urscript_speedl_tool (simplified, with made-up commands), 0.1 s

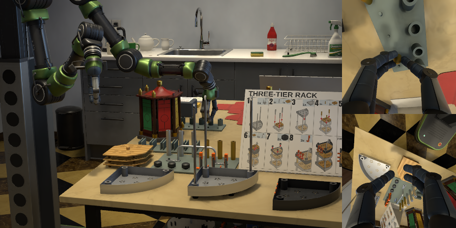R -273 376 1882, 0 100 0, -22 0 98, 19, tips 0 -18 145, 12 18 147, -12 17 146. L 164 589 2446, -4 100 -5, 61 6 79, 6, tips 0 12 145, 12 -11 146, -12 -12 146. Base. Camera 639, -1 22 97, 100 2 0

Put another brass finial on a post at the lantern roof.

right: speedl(in_tool([0.000, 0.000, 0.000, 0.00, 0.00, 0.00]), a=5)
right: rq_move(217)
right: set_thumb([0.000, 0.000, 0.000])
right: set_index([0.000, 0.000, 0.000])
right: set_middle([0.000, 0.000, 0.000])
left: speedl(in_tool([0.004, -0.003, -0.015, 0.00, 0.00, 0.00]), a=5)
left: rq_move(255)
left: set_thumb([0.000, 0.000, 0.000])
left: set_index([0.000, 0.000, 0.000])
left: set_middle([0.000, 0.000, 0.000])
set_base([0.000, 0.000, 0.00])
